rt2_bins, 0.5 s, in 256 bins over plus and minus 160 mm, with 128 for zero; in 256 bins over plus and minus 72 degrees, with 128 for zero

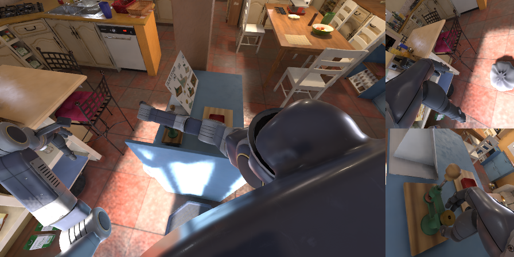R 567 -217 993, 0 0 -100, 12 -99 0, 40, tips 15 19 124, 24 74 125, 6 75 125, -10 40 66, -21 39 59. L 546 191 1208, 0 0 -100, -100 0 0, 96, tips 15 12 123, 21 -106 124, 4 -106 125, -13 -107 122, -28 -104 102. Base. Head -36 56. Camera 94 -41 1663, 46 -33 -83, -58 -81 0

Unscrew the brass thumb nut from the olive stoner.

0 127 128 128 128 127 127 150 128 128 128 128 128 128 128 128 128 128 128 128 128 128 128 127 128 128 128 128 128 0 128 128 128 128 128 128 128 128 128 128 128 128 128 128 128 128 128 128 128 128
